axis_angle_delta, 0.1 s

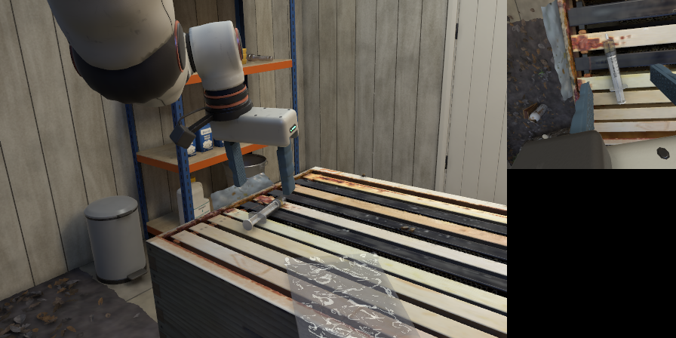R 541 -243 916, 17 -11 -98, -55 -84 0, 76. Camera -127 -256 1146, 95 -1 -31, -3 -100 -6

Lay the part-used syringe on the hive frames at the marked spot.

position: 0.0 0.0 0.0; rotation: -0.84 -0.51 -0.20 0.5
